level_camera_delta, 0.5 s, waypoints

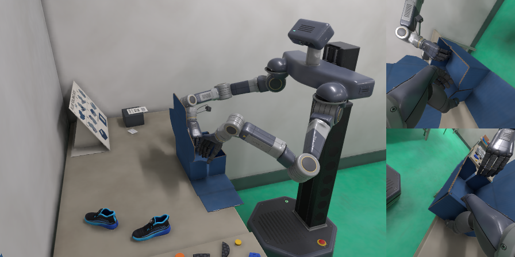R -2 813 1369, -7 100 2, 31 4 -95, 4, tips 15 38 124, 21 57 125, 4 58 125, -13 57 122, -28 56 110. L 45 733 1147, -43 89 -16, 21 -7 -98, 36, tips 15 -19 124, 21 -72 125, 5 -67 125, -12 -70 122, -29 -70 110. Base. Camera 816, -1 46 89, 100 2 0

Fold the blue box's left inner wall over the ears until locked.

R500509504510501502496t505536480i499480491m500489496r501494498l502497499 L554477452539488495511t500503500i500494499m499490500r500493499l501491499 B500500500
